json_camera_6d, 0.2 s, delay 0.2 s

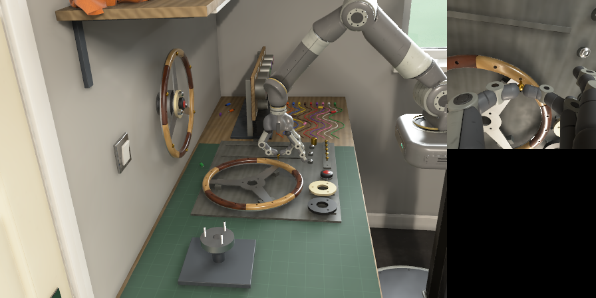R 214 21 1809, 6 90 43, 99 -1 -12, 4, tips 0 -16 158, 30 95 176, 0 12 160, -30 97 176. Base. Camera 879, -6 -90 -43
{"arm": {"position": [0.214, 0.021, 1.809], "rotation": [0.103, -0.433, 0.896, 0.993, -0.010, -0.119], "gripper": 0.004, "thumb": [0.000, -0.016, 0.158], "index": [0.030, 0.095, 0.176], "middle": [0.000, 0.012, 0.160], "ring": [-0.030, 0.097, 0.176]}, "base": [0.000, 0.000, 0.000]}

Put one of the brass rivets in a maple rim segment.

{"arm": {"position": [0.214, 0.027, 1.812], "rotation": [0.111, -0.446, 0.888, 0.993, 0.004, -0.122], "gripper": 0.000, "thumb": [0.000, -0.010, 0.154], "index": [0.030, 0.095, 0.176], "middle": [0.000, 0.003, 0.155], "ring": [-0.030, 0.097, 0.176]}, "base": [0.000, 0.000, 0.000]}
